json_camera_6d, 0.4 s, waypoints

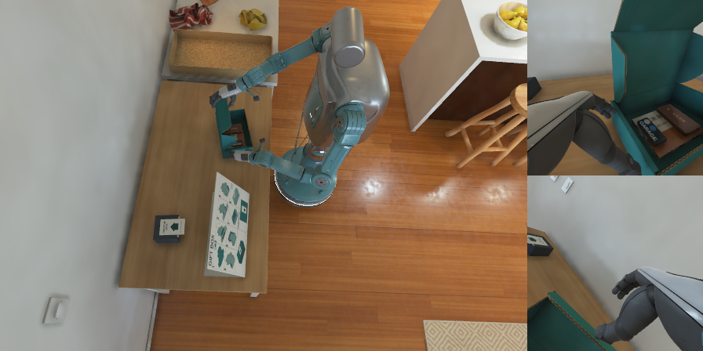R -198 -330 1470, -40 45 80, -88 6 -47, 62, tips 15 8 125, 21 85 125, 4 86 125. L -123 -124 1648, -13 -23 96, 99 -12 11, 92, tips 15 7 124, 21 -100 125, 4 -101 125. Base. Camera 1544, 6 -40 -91
{"right": {"position": [-0.198, -0.330, 1.470], "rotation": [0.262, 0.890, -0.372, -0.880, 0.063, -0.470], "gripper": 0.062, "thumb": [0.015, 0.008, 0.125], "index": [0.021, 0.085, 0.125], "middle": [0.004, 0.086, 0.125]}, "left": {"position": [-0.123, -0.124, 1.648], "rotation": [-0.091, -0.967, -0.240, 0.987, -0.119, 0.107], "gripper": 0.092, "thumb": [0.015, 0.007, 0.124], "index": [0.021, -0.100, 0.125], "middle": [0.004, -0.101, 0.125]}, "base": [0.000, 0.000, 0.000]}

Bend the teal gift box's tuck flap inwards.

{"right": {"position": [-0.222, -0.315, 1.495], "rotation": [0.260, 0.890, -0.374, -0.966, 0.243, -0.093], "gripper": 0.063, "thumb": [0.015, 0.008, 0.124], "index": [0.021, 0.086, 0.125], "middle": [0.004, 0.086, 0.125]}, "left": {"position": [-0.121, -0.124, 1.652], "rotation": [-0.093, -0.967, -0.237, 0.989, -0.118, 0.093], "gripper": 0.091, "thumb": [0.015, 0.007, 0.124], "index": [0.021, -0.097, 0.126], "middle": [0.004, -0.101, 0.125]}, "base": [0.000, 0.000, 0.000]}
